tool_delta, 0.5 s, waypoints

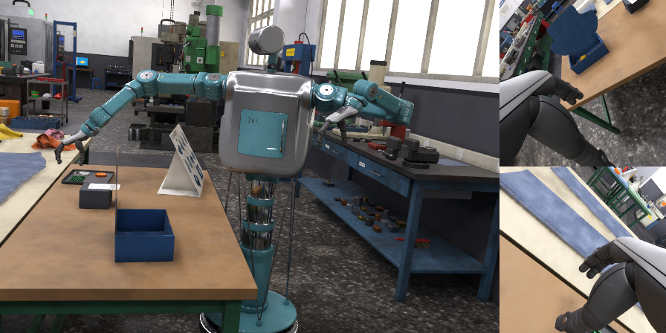R -710 449 1960, -4 100 -1, -99 -4 -13, 70, tips 15 4 124, 21 89 126, 4 89 125. L 314 234 1671, 0 100 0, 89 0 47, 96, tips 15 12 123, 21 -104 125, 4 -106 125. Base. Camera 577, 2 20 98, 100 -9 0

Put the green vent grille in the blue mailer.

R500500500t500500500i500500500m500500500 L500500500t500500500i500499500m500500500 B382453500
